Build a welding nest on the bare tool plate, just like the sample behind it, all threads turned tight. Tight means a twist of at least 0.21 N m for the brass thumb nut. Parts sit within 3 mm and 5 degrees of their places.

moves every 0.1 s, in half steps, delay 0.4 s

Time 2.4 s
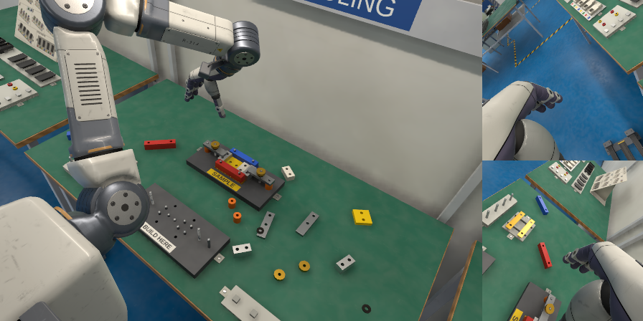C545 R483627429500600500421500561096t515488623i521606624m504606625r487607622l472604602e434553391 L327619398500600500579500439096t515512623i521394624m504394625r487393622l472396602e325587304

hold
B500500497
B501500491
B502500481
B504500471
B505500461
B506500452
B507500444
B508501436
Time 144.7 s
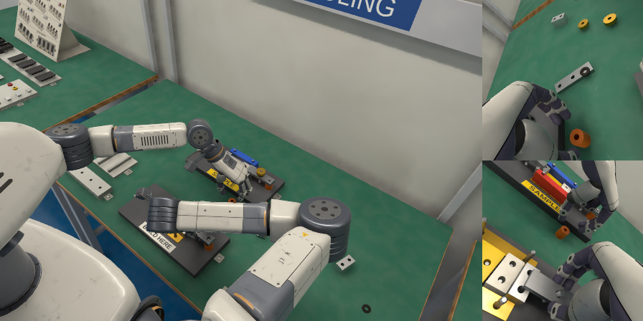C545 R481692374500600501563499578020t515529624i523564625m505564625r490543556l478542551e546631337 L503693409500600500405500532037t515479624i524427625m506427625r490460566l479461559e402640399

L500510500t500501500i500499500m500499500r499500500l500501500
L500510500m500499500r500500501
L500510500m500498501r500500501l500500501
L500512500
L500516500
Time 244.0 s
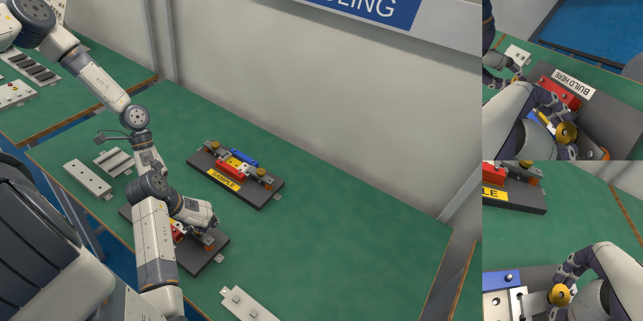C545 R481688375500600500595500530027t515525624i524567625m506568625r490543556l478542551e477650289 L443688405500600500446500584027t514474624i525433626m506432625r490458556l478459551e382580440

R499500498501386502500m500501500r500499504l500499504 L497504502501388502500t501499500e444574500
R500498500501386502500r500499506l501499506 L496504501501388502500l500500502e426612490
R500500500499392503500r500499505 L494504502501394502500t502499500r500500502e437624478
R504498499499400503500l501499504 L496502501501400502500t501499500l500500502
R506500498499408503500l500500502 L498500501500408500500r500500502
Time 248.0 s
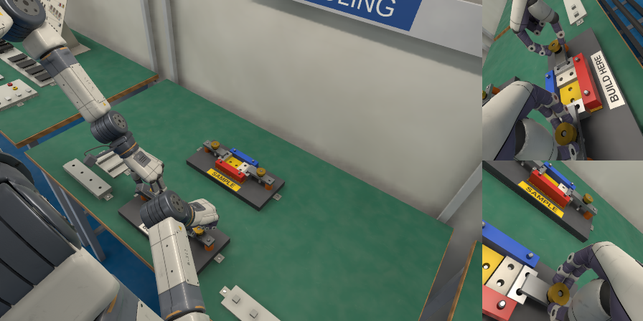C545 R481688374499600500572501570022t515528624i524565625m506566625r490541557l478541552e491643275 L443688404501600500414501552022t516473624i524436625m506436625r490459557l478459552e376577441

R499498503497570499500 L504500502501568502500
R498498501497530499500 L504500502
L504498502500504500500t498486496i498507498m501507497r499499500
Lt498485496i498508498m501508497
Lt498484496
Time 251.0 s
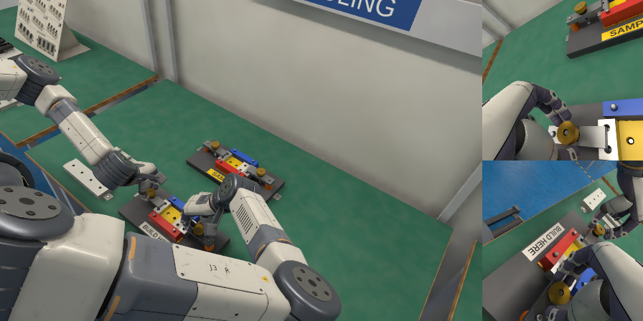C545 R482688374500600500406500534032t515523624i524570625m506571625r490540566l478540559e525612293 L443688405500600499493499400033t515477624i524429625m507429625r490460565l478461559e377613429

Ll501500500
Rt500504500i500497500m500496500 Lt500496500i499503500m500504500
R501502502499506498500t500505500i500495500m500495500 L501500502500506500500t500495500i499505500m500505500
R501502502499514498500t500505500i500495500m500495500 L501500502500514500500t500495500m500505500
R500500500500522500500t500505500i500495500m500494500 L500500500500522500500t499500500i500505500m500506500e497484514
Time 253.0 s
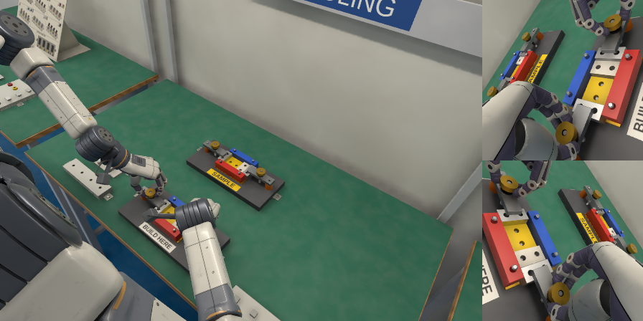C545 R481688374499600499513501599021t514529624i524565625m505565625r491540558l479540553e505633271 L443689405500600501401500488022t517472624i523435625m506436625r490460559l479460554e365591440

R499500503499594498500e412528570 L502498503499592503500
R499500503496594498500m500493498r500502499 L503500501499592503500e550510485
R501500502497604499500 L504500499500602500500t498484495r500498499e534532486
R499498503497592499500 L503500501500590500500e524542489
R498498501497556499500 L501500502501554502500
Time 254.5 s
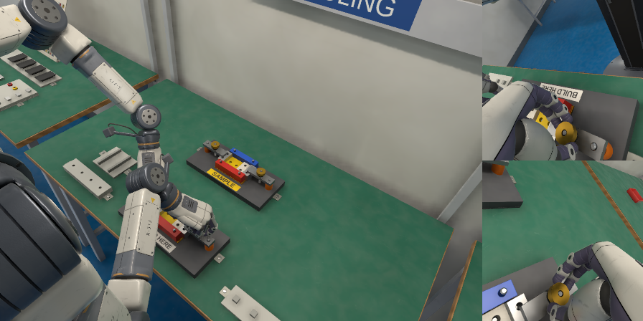C545 R481688374500600500600500502024t515527624i524565625m505566625r490543556l478541551e459654291 L443689405500600500472500596024t515473624i524434625m506434626r490457556l478459551e386581439

R501500497499392503500r500498504e626440448 L502500499499392498500r500502504e506484501
R501500497501390502500i500501500m501500500l501498505 L501502502501392497500r500503505l501502505e475526503
R499500498501386502500m501500500r500499507l500499503 L498502504500388500500r500501506l500500503e442572501
R499502498499384503500r500499505l501497504 L494502502501386502500l500500503e426612490
R502500499499386503500r500499504l501498503 L494502502499388503500t501498500r500500502l500500502e435628476
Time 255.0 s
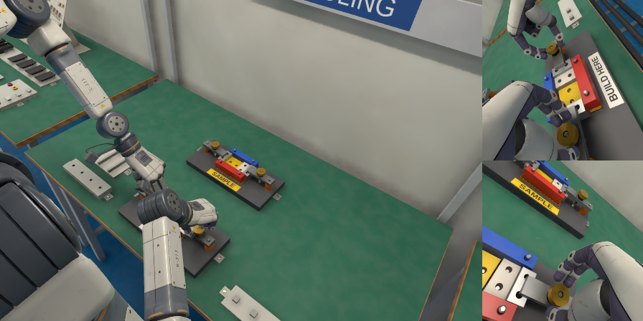C545 R481688374500600499556501583032t515523624i524570625m505571625r490542557l478541552e487645273 L444688404501600499405501532034t515478624i524429625m506429626r490458558l478459553e380574441

R504500499499392503500r500500502l501499503 L496502501501392502500t501499500r500500502l501501503
R504498499501398502500r500500502 L499502503501398502500
R506500501499404503500 L503502501501402502500r500500502e538576464
R506500501499400503500t501500500l500501501 L503502501501400502500l500500501
R501500502499396503500 L502500499503398501500e557562459
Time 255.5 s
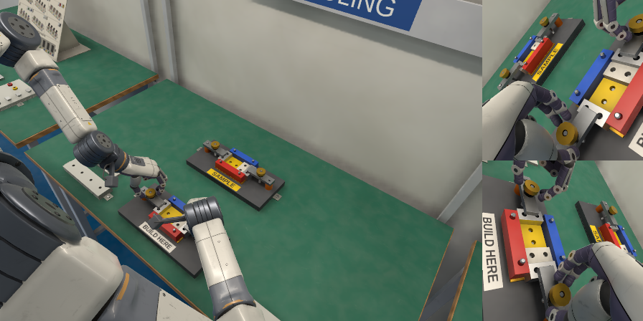C545 R481688374501600499473501596033t515522624i524571625m506571625r490540564l479538557e511628273 L443688405500600499414500450033t515477624i524429625m506429626r490460564l478460557e369592439

R498500501499390503500 L502500499502392499500e560558454
R498498501499386503500 L504500499502388499500
R499498503499414503500 L503502498500414500500
R499498503498456501500 L502502499499456503500
hold
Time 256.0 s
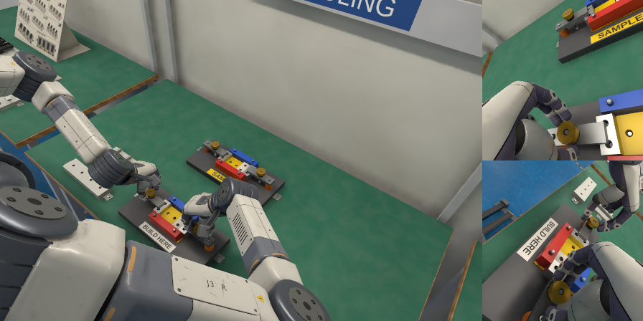C545 R482689374501600500410501544033t515522624i524571625m506571625r490540566l479539559e522617288 L443688405500600500481500402033t515477624i524429625m506429626r490460566l478461559e375611430

R499500498500498500500
hold
hold
R500500500499508498500t500505500i500496500m500495500 L501500502500508500500t500495500i500504500m500506499e500492507
R500500500499516498500 L500500500500516500500e498486511
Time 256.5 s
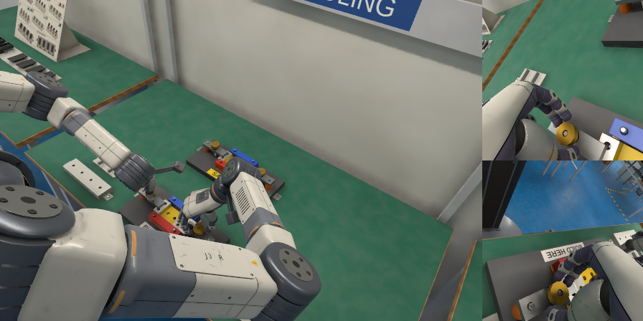C545 R482688374500600500400500498033t515522624i524571625m506571625r490540566l479539559e520617303 L443689405500600500529500404033t515477624i524429625m506429626r490460566l478461559e383620423

R500500500500524500500t500505500i500496500m500495500 L500500500502524499500t500495500i500505500m500506500
R500500500500534500500t500505500i500496500m500499500 L500500500500532500500t500501500i500505500m500505500
R499500498500562500500t500500499i499500500 L498500501500562500500m500499500
R500500500500592500500t501507498i499498499m500496498r500500499 L501500502499592498500t499495499i499501500m500501499e463444545
R499500498500608500500t502513496i499495498m500493497r500500497l500500497 L500500500499608498500t500487497i499502499m500504498r500500498l501500499
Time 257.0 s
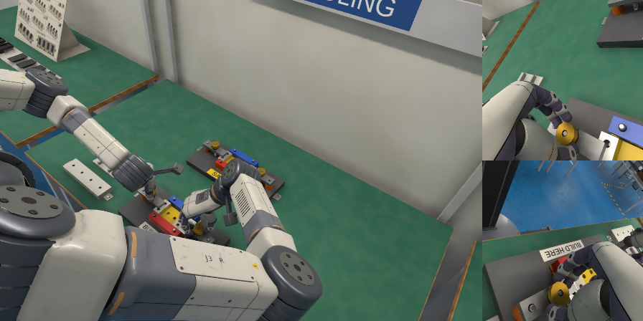C545 R482688374500600499400500504026t515526624i524567625m506567626r490540566l479539559e521617302 L443689405500600500522500402026t515474625i524433625m506434625r490460566l478461559e383619424

R497500499500612500500t502517495i499492498m499491497e472534405 L500500500500612500500t501481495i499505498m500508497r500500497l501500497e452424547
R496498501502608499500t502516496r500500497e433572405 L498500501500608500500t500481495i499507498
R497500499502608499500r500500497l501501498e411586416 L499498503500606500500m500508497r500500497l501500497
R498500501502608499500l501501498 L499500503499608498500r500500497e450438527
R498500501500612500500r500500497l501501498 L499500503499612498500l500500498e453444520
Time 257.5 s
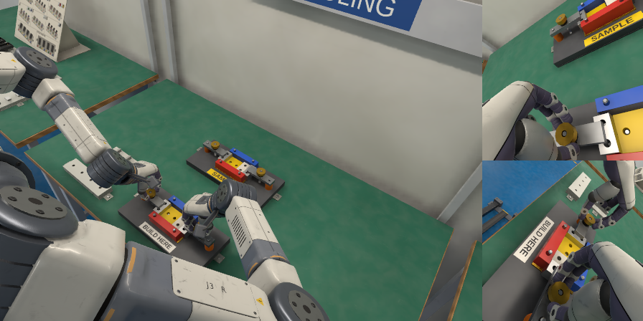C545 R482689374500600499424501565023t515528624i524567625m506566625r490540564l479539558e522617287 L443689405500600500457500409023t516473624i524435625m506435625r490460565l479461559e376609431

R499500503499616498500r500500497l500500498 L499500503499616498500r500500497l500500498
R499500503499618498500 L501500502499616498500
R499500503499620498500r499501498l500500498 L504500502499616498500t499484495m499509497r500499497l500499498
R499500503499618498500 L504498502500614500500l500499498
R499500503499610498500e370546565 L504498502500608500500t498484495m500508497e603440488
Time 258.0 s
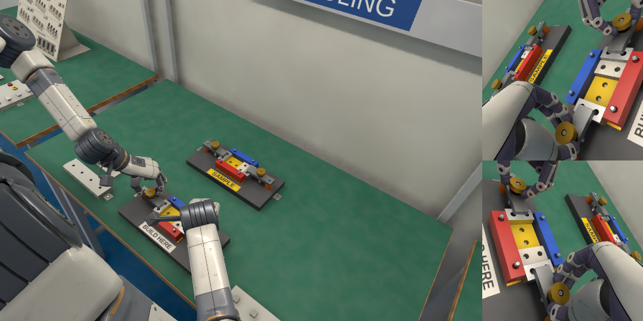C545 R481689374499600500505500600022t515529624i524566625m505566625r491540560l479540554e503635270 L443689405500600500402500480022t517472624i524435625m506435625r490460561l479461555e365593439

R499500503499600498500r500501499l500501499e429526573 L504498502498600501500t498483495r500499498l500499499e579472485
R501500502497596499500e460514580 L503500501499594503500e553504486
R501500502497602499500 L504498499500598500500r499499499l500499499e537526487
R499500503497600499500r500501499l500501499 L503500501500598500500r499498499l500499499e531538486
R498500501496568498500 L503500501500566500500e518534490
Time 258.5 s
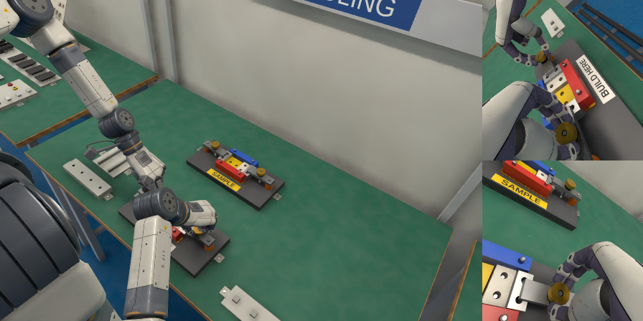C545 R481689374499600501585501553022t515528624i524566625m505565625r490541558l479540552e467652276 L443689405501600500427501569022t517472624i523435625m506435625r490459557l479460552e382574440

R498500501497528499500 L503500501501528502500
R500500500 Lt499486496i499506498
Lt499489497i500505499m500507498
Rt503516495m501494497r500501500 Lm500506498
R500500500498494501500t501508498i499497499m500497499 L503500501500492500500t499495499i500502499m500503499
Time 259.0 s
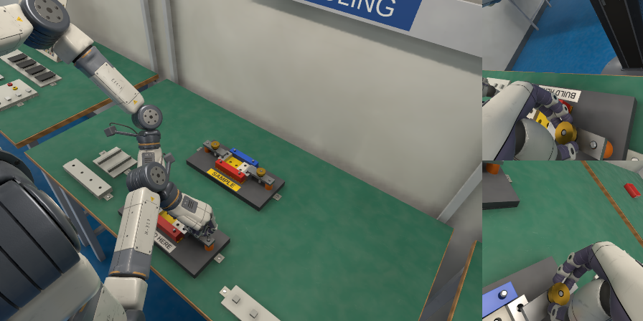C545 R481689374500600500599500486022t514528624i524565625m505565625r490542556l478542551e454653294 L443689405501600500488500599022t516472624i524435625m506435625r490457556l478458551e391579437

R500500500500486500500t500499500i500501500m499500500r500499500 L503500501500484500500t500501500i499500500m500500499e476510507
R500500500500458500500t500497500i500502500m499502500r500499500 L503500501500456500500t500502500i499498500m500498500e444522514
R500500500500420500500t500496500i500504500m500504500 L501500502500420500500t500504500i499496500m500496500e414518520
R500500500500392500500 L500500500500392500500i500496500m500496500
R499500498500382500500i500501500e620472410 L501500497499384498500
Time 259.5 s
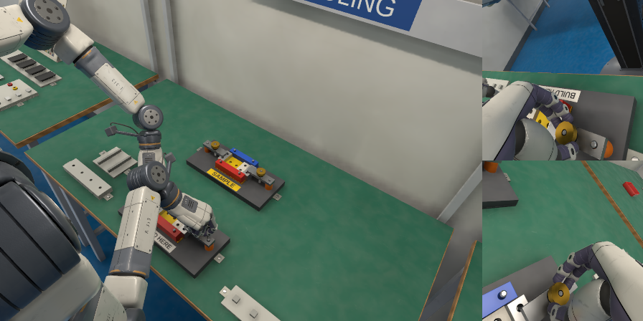C545 R481689374499600500599500488023t515528624i524566625m506566625r490543556l478542551e454654295 L443689405500600500486500599023t516473624i524435625m507434625r490457556l478458551e391580437

R501498497501394502500t500499500m500501500r500499502l500499501 L501498497499394498500r500501501l500501501
R502500496501416502500i500501500m501501500r500499506l501497503 L502498499499416498500r500501502
R499502498501432502500l500499504 L501500502500432500500r500502506l501502505e512484499
R498500501501436502500l500499503 L499500503500438500500r500501504l501501504
R498498501501422502500r500500502l500499506 L497502502501424502500e472532502
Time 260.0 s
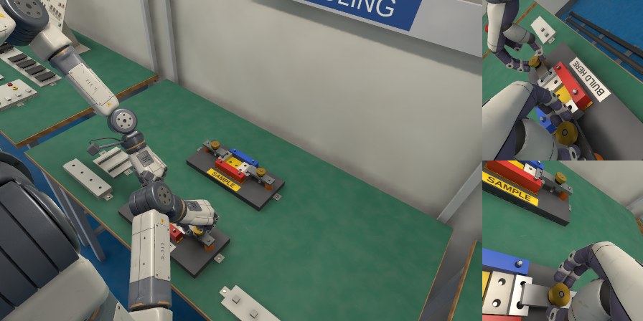C545 R481688374501600499581500558031t514523624i524569625m505570625r490542556l478542551e471652280 L443689405500600500422500563032t516477625i524430626m507430625r490457556l478458551e378579441

R500500500499402503500r500500502 L500500500502402499500r500500502l500500502e446574498
R503502498498390501500 L499502498501390502500e423614490
R504500499499388503500r500500502 L497502502501390502500r500500502l500500502e434628475
R504498499501392502500r500500502 L495502503501394502500r500500502
R503498501501400502500 L498500504502398499500t499500500r500500502l501500502
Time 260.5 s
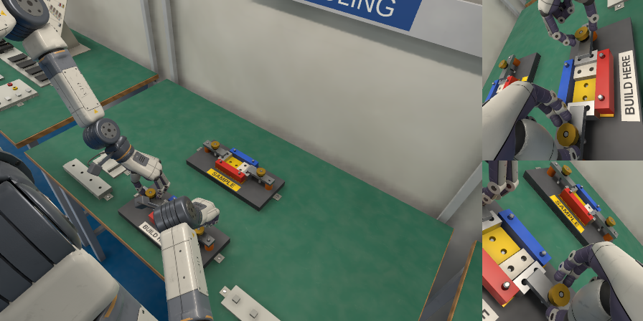C545 R481688374500600500529500596032t514523624i524571625m506570625r490541563l478539557e493641271 L444689405501600499400501504033t516477625i524430626m507429625r490459561l478460555e378577441

R503500501501404502500r500500501 L503500501502400499500r500500502e540574466
R503500501499404503500 L504500499502402499500
R503500501499398503500 L504500499502398499500r500501501l500500501e558560461
R501500502499392503500 L503500501500392500500r500501501e559556455
R499500503498386501500 L504498502502388499500l500501501
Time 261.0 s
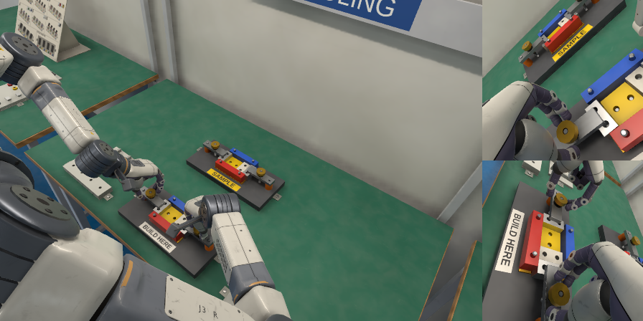C545 R481689374501600500443501582032t514523624i524571625m506570625r490541565l478539559e518621278 L442689405500600499435500424033t515477625i524429626m507429625r490459564l478460558e368602436

R499498503498412501500 L503500501503414501500
R498498501498454501500 L502500499501456502500
hold
hold
hold
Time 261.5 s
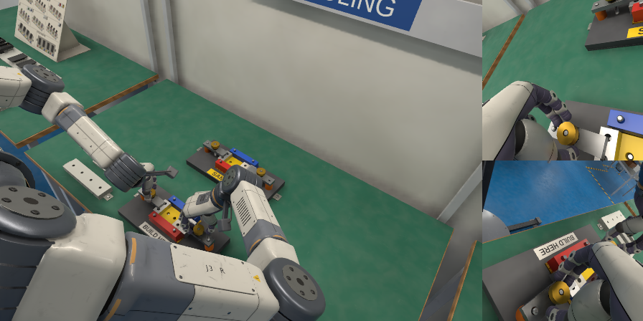C545 R482689374500600500400500508032t514523624i524571625m506570625r490541566l478539559e521617297 L443689405501600499518499402033t515477625i524429626m507429625r490460566l478461560e380617425

R500502500500508500500t501505500i500497500m500495500 L501502502502508499500t500494500i500506500m500504500e500490507
R500502500500516500500 L501502502502516499500
R500500500500524500500i500496500m500495500 L501500502500524500500t500494500i500506500m500504501
R500498500500534500500t500504500i500496500m500500499 L500498500500534500500t500500499i500501500m500504501
R500500500499562498500t500499500m500500499 L498500501500562500500m500505500e477464533
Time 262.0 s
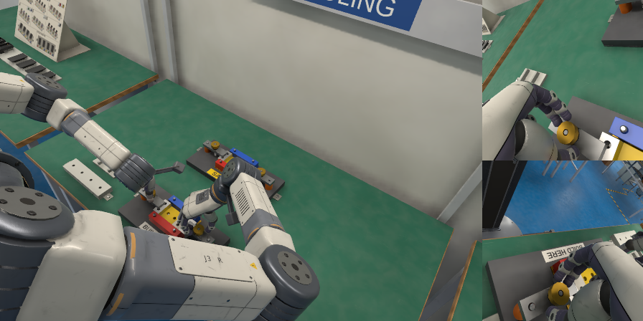C545 R482688374500600500400500499031t515524624i524570625m506570625r490541566l478539559e520617302 L443689405500600500527500404031t515476625i524431626m507430625r490460566l478461560e382620422

R500502500499594498500t501503499i499500500m500497499 L501500502499592498500t500497499i499503499m500501499
R499500498500610500500t502509498i499497499m500493499r500500498l501500498 L501500502499610498500t501490498i499506498m500502498r500500499l501499499e453430552
R497498499503616501500t502516495i499494498m500491497r500500497e468538401 L500500500500616500500t501486497i499507498m500503498r500500497l501500497
R496498501503614501500t502517495i499493498m499490497l501501497e428576402 L500500500500614500500t501486497m500504499l501499497
R497500499502614499500i499493498r500500497e402590414 L500500500500612500500t500484496i499507498m500506498r500500497
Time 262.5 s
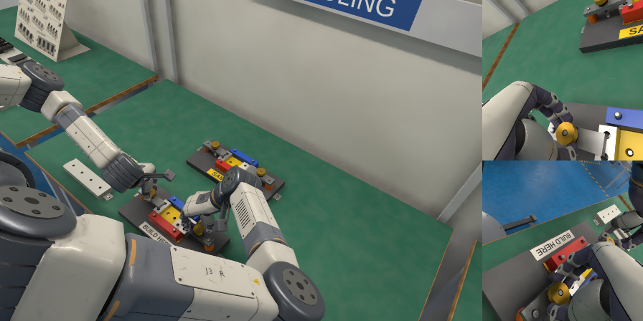C545 R482689374500600499405501532026t514527624i524567625m506568625r490541566l478539559e521618296 L443689405500600500494500400025t515475624i524434626m506436626r490460566l478461560e380616426

R498498501499612498500r500500497l501500498 L498500501499612498500t501483496i499508498r500500497l501500497e452434526
R499498503499614498500t503516496l500500498 L499500503497614499500t501481495i499509498m499508497l500500498e460440520
R499500503501618497500r499500497l500500498 L501500502497616499500t501482495r500500497l500500498
R499500503501618497500 L503500501499614498500i498511497r500499497l500500498
R499500503499618498500r500501497l500501498 L503500501499614498500m500508497l500499498
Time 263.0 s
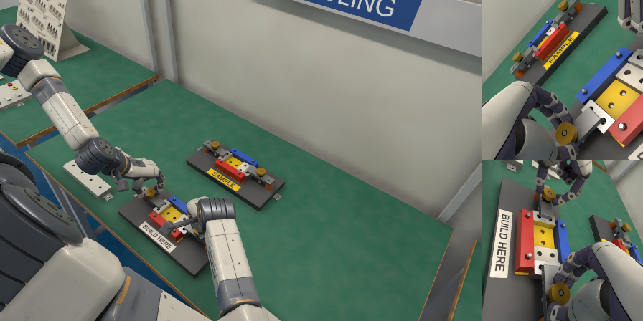C545 R481689374499600499480501598022t514529624i523566625m506566626r491541561l479540556e506632271 L443689405500600501410500456022t515473624i524436625m507435625r490460562l479460556e367595438

R501498502499616498500 L504498499499614498500
R501500502499606498500e379538564 L504498502500604500500r500499498l500499498e600446487
R500500500499594498500t504517495r499501499l500501498e438520569 L503500501501592502500
R501498502499586498500e469510572 L503500501499584503500e553500486
R501500502497594499500 L504500499498592501500r499499499l500499499e537522487
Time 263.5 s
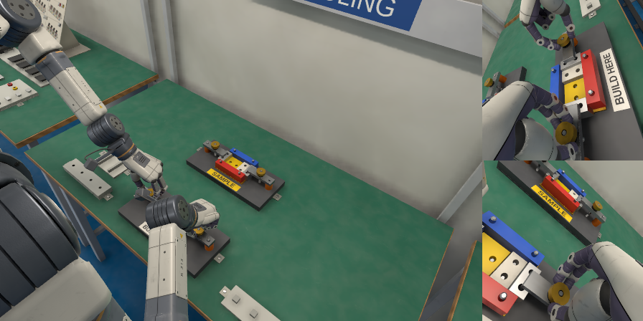C545 R481689374499600500563501578022t514528624i523565625m505566625r490541558l479540553e479648271 L443689405501600500409501541022t515472624i524435626m506435625r490459558l478460553e373580441

R499498503497598499500t502517495r500501499 L503500501498596501500e525540488
R499498503496572498500 L503500501500570500500
R498498501 L503500501501532502500
hold
R500498500500500500500
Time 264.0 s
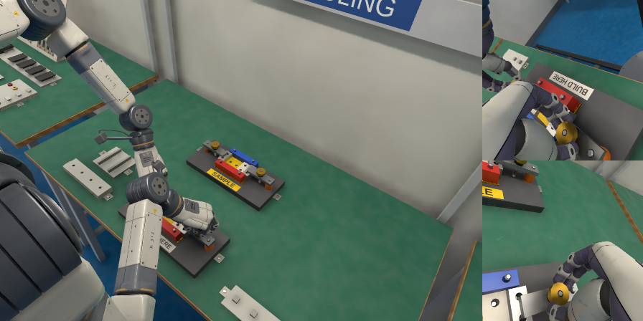C545 R481689374499600501600501508022t515528624i523565625m505565625r490542557l478541551e460654287 L443689405501600500467501594022t515472624i524435626m506435625r490458556l478459551e390575438

hold
hold
R501500502500490500500t501509498i500497500m500496499 L502500499500490500500t500491498i499505499m500504499e482506505
R500500500500476500500t501500500i500499500m500499500 L500500500500476500500t500501500i500501500m500501500e457516512
R500498500500440500500t500498500i500502500m500502500 L500500500500440500500t500502500i500498500m500498500e426522519
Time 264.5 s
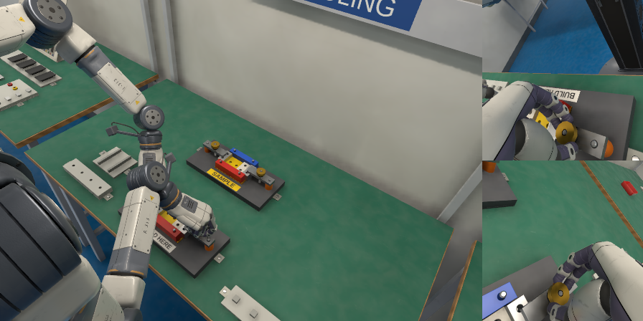C545 R481689374500600500599500485022t515528624i523565625m505565625r490543556l478541551e452654296 L443689405500600500489500599022t515472624i524435626m506435625r489458556l478458551e393579437

R500500500498406501500t500496500i500504500m500504500 L501500502500406500500t500504500i500496500m500496500
R500500500498386501500i500504500e612482409 L501500502500386500500t501504500i500493500m500494500r500501502l500501501
R501502497501382502500i500501500 L502500499499382498500i499495499r501503503l501503503
R501500497501380502500m500502500r500498502l500499501 L502498496499380498500t500501500i499498500m500498500r500501506l500501504
R501500497501380502500i500501500r500498506l501498505e643434443 L502498499499382498500r500501504l501501503e503488501
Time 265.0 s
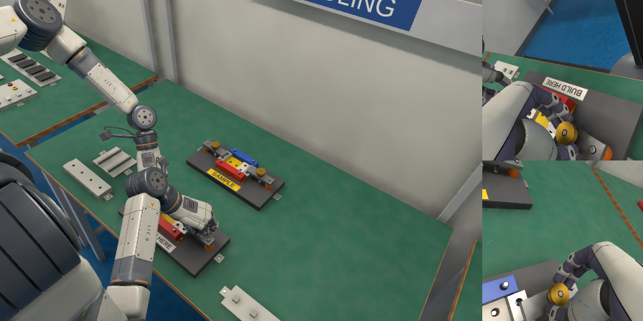C545 R481689374500600500599500512026t515525625i524567625m505567626r490543556l478541551e456654291 L443689405500600500463500593026t514474624i524433626m506433626r489458556l478458551e386581439

R499500498499380503500m501501499r500500505l500499504 L501500502502382499500i500501500r500500503l500499504e474534501
R501500497499382503500r500500503l501498504 L497504502501382502500r500500502l501501504e437588497
R499500498499386503500r500500502l500499504 L494504502501386502500t501498500r500500502l501501504e428618486
R502500499499390503500r500500502l501500504 L494502502499390503500r500500502
R504500499501396504500r500500502 L496502501501396502500r500500502
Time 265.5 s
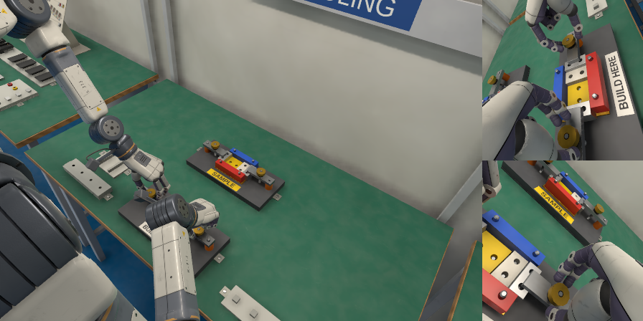C545 R481689374501600499534501594032t515523624i524570625m506571626r490541561l478540555e493641271 L444688405501600499400502509035t514479625i523429626m506429626r490460562l478460555e378577441

R506500501501400504500r500500502 L502500499501400502500r500500502
R506500501501402504500r500500502l500500501 L502502499501402502500e548564467
R504500502501396502500 L503502501500398500500
R501498502501394502500r500499501 L503500501502394499500e557562456
R498500501499386503500r500499501 L502502499501388502500
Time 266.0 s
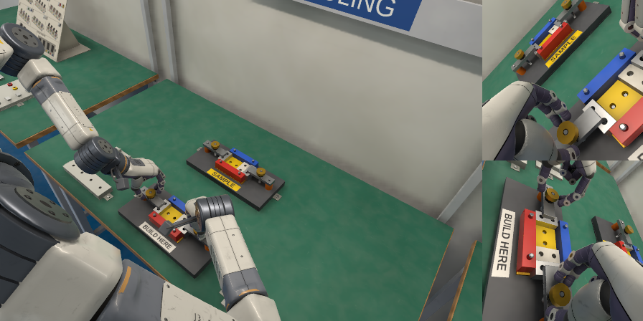C545 R481689374501600499454501589032t515523624i524570625m506571625r490541564l479539559e515624276 L443689405500600499427500432033t515477625i523429626m506429626r490460565l479461559e369598438

R498498501498392501500 L502500499501394502500e545560450
R499498503498428501500 L502502499501430502500
R499498503498470501500
L500500500500496500500
L501498497500500500500
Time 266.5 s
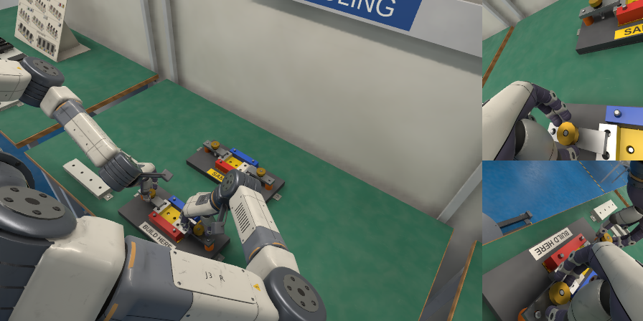C545 R482689374500600500402500519032t515523624i524570625m506571625r490540566l479539560e521618294 L443689405500600499507499400033t515477625i523429626m506429626r490460566l479461560e380613428

hold
Rt500501500 Lt500498500i500502500m500502500
R500502500500504500500t500505500i500496500m500496500 L501502502500506500500t500495500i500505500m500506500
R500500500500512500500 L500500500500512500500t500495500i500505500
R501500497500522500500t500505500i500496500m500496500 L500500500500520500500t500495500i500506500m500506500
